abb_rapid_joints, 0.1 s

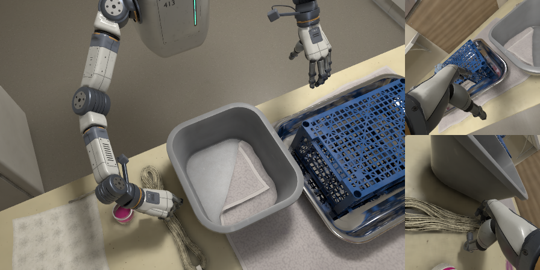R joints 54 38 -40 47 88 -74 -81, 548 -273 32, 11 -3 -99, 33 94 1, 29, tips 16 16 107, 16 78 107, 6 44 74, -10 40 66, -22 39 59. L joints 54 78 -33 129 72 -86 45, 401 262 241, 0 0 -100, -100 0 0, 96, tips 15 12 123, 21 -106 124, 4 -106 125, -13 -107 122, -28 -104 102. Torso joints 522. Camera 859 -278 997, -45 20 -87, 43 90 -1
T_ROB_R: MoveAbsJ [54.0,38.2,-39.8,47.4,88.4,-73.6,-81.3], vmax, fine, tool0;
T_ROB_R: g_MoveTo 29.4;
T_ROB_R: Set_thumb [15.9,16.4,107.1];
T_ROB_R: Set_index [15.9,78.0,107.4];
T_ROB_R: Set_middle [6.1,43.7,74.3];
T_ROB_R: Set_ring [-10.0,40.3,65.9];
T_ROB_R: Set_little [-21.8,39.5,59.2];
T_ROB_L: MoveAbsJ [54.4,77.7,-32.6,129.1,71.6,-86.2,45.0], vmax, fine, tool0;
T_ROB_L: g_MoveTo 96.0;
T_ROB_L: Set_thumb [15.0,12.0,123.1];
T_ROB_L: Set_index [21.1,-105.7,124.2];
T_ROB_L: Set_middle [4.0,-106.2,125.3];
T_ROB_L: Set_ring [-12.6,-106.9,121.5];
T_ROB_L: Set_little [-28.1,-104.4,102.2];
Set_torso [522.4];

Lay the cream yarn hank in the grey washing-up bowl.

T_ROB_R: MoveAbsJ [52.6,36.4,-40.0,45.7,87.6,-71.4,-83.1], vmax, fine, tool0;
T_ROB_R: g_MoveTo 29.5;
T_ROB_R: Set_thumb [15.8,16.2,107.2];
T_ROB_R: Set_index [15.4,78.0,107.4];
T_ROB_R: Set_middle [6.1,43.7,73.8];
T_ROB_R: Set_ring [-10.1,40.4,65.7];
T_ROB_R: Set_little [-21.6,39.6,59.1];
T_ROB_L: MoveAbsJ [54.3,77.8,-32.6,129.1,71.6,-86.1,45.0], vmax, fine, tool0;
